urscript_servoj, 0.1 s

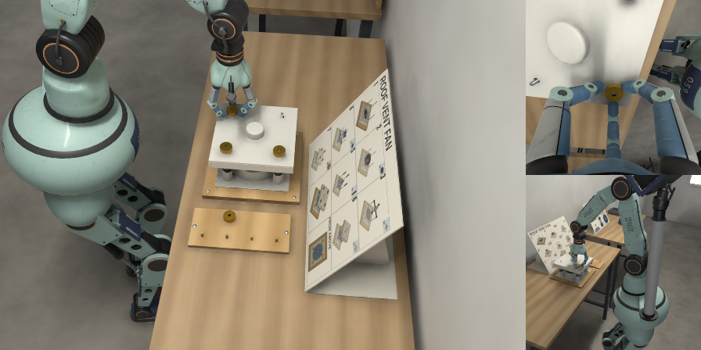R joints 22 6 130 5 38 -166, 317 -129 133, 1 0 -100, -77 64 0, 33, tips 0 -24 146, 20 13 146, -21 12 147. Torso joints 290. Base. Camera 160 -1111 1071, 15 62 -77, 98 -22 1
servoj([0.3854, 0.1076, 2.2613, 0.0830, 0.6593, -2.9005])
rq_move(197)
set_thumb([0.000, -0.024, 0.146])
set_index([0.020, 0.013, 0.146])
set_middle([-0.021, 0.012, 0.147])
set_torso([0.290])
set_base([0.000, 0.000, 0.0000])

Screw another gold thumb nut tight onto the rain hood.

servoj([0.3851, 0.1069, 2.2622, 0.0822, 0.6585, -2.9118])
set_index([0.020, 0.012, 0.146])
set_middle([-0.022, 0.011, 0.147])
